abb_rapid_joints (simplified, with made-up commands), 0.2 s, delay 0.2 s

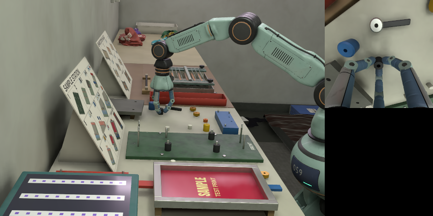R joints 47 47 62 9 65 -153, 415 -467 21, 0 1 -100, -21 98 1, 18, tips 0 -17 147, 15 8 147, -14 8 147. Torso joints 208. Base. Camera 1067 1098 561, -37 -88 -30, -93 37 5
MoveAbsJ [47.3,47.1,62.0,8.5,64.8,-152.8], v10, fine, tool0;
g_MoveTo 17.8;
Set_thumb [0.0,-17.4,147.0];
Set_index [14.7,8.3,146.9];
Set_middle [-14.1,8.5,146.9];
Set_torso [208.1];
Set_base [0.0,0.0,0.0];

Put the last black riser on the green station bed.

MoveAbsJ [47.2,46.9,62.0,8.5,65.0,-152.7], v20, fine, tool0;
g_MoveTo 0.0;
Set_thumb [0.0,0.5,138.0];
Set_index [-7.3,-3.7,132.9];
Set_middle [6.9,-4.5,132.9];
Set_base [0.2,0.2,0.0];
